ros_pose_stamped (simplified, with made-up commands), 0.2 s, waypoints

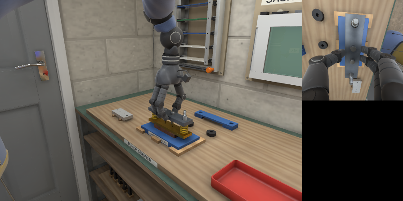R 722 73 880, -3 -1 -100, -94 -34 3, 38, tips 0 -31 176, 15 30 178, -15 30 178. Camera 450 -556 1170, 29 90 -34, 95 -32 -2
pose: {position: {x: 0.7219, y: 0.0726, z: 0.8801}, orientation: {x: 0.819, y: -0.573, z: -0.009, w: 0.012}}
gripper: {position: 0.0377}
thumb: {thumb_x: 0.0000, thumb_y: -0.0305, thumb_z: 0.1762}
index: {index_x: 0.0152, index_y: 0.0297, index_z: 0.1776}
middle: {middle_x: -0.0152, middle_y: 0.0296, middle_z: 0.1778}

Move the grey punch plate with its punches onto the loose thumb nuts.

pose: {position: {x: 0.7220, y: 0.0727, z: 0.9034}, orientation: {x: 0.819, y: -0.573, z: -0.008, w: 0.011}}
gripper: {position: 0.0230}
thumb: {thumb_x: 0.0000, thumb_y: -0.0019, thumb_z: 0.1650}
index: {index_x: 0.0152, index_y: 0.0087, index_z: 0.1706}
middle: {middle_x: -0.0152, middle_y: 0.0088, middle_z: 0.1711}
